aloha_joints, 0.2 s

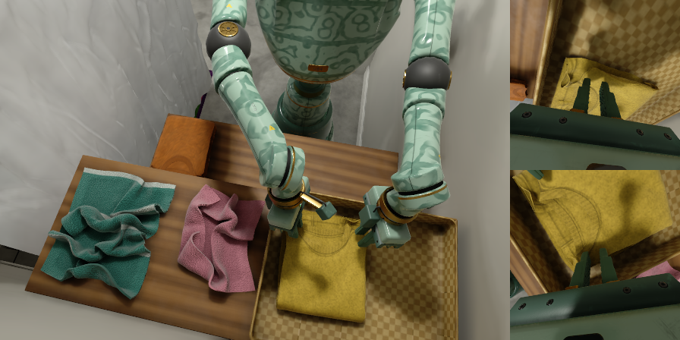R joints 96 0 -94 33 -106 84 -67, 657 -42 462, 28 21 -94, 93 -29 21, 17. L joints 78 -5 -16 34 61 -114 -28, 661 103 460, 24 -20 -95, 96 17 21, 17. Torso joints 526. Base. Camera 825 -92 1202, -37 -7 -93, -11 99 -3
[1.369, -0.091, -0.280, 0.593, 1.063, -1.996, -0.486, 0.15, 1.667, 0.007, -1.646, 0.571, -1.859, 1.466, -1.170, 0.15, 0.526, 0.000, 0.000, 0.000]

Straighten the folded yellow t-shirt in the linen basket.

[1.359, -0.085, -0.248, 0.601, 1.067, -1.972, -0.388, 0.19, 1.659, 0.004, -1.631, 0.556, -1.857, 1.450, -1.053, 0.19, 0.526, 0.000, 0.000, 0.000]
